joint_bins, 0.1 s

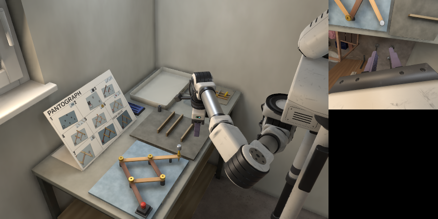R joints -89 104 65 137 63 96 107, 522 81 213, 0 0 -100, 34 -94 0, 33. Torso joints 601. Camera 227 890 928, 39 -71 -59, -87 -48 1

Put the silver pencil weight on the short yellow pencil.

done
